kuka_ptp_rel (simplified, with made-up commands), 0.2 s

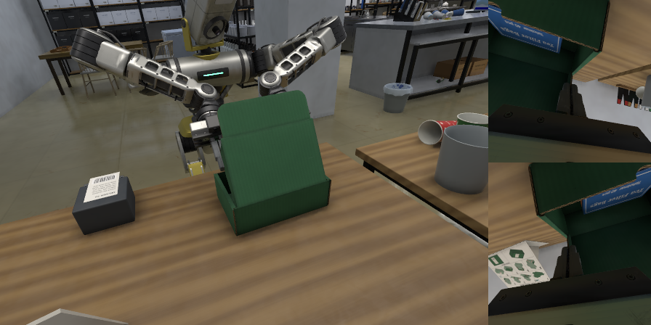R joints 122 25 -127 113 -134 63 112, 558 -105 132, 84 -4 -55, 8 100 4, 2. L joints 115 29 -119 113 -136 68 106, 558 107 133, 83 4 -55, -7 100 -4, 2. Torso joints 272. Base. Camera 1077 -221 448, -82 26 -51, 35 94 -8

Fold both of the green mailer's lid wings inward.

R: PTP_REL {A1 -3.12, A2 -0.52, A3 -2.43, A4 3.72, A5 -12.66, A6 5.28, A7 9.01}
R: GRIP(0.0)
L: PTP_REL {A1 -3.09, A2 -0.37, A3 -2.69, A4 3.51, A5 -12.47, A6 4.26, A7 7.98}
L: GRIP(0.0)
